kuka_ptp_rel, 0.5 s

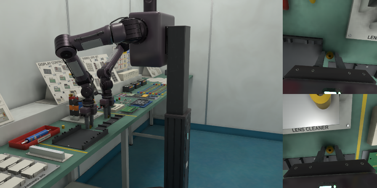R joints 78 17 -126 92 -51 -13 -15, 379 -70 16, 0 0 -100, 0 -100 0, 33. L joints 78 29 -126 97 -49 -15 -24, 381 138 17, 0 0 -100, 0 -100 0, 33. Torso joints 851. Base. Camera -420 1302 525, 37 -90 -22, -93 -38 -1

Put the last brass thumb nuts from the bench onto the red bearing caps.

R: PTP_REL {A1 0.00, A2 -0.10, A3 0.03, A4 -0.10, A5 -0.10, A6 0.11, A7 0.03}
R: GRIP(15.0)
L: PTP_REL {A1 -0.12, A2 -0.03, A3 -0.03, A4 -0.18, A5 0.09, A6 0.10, A7 -0.11}
L: GRIP(9.8)
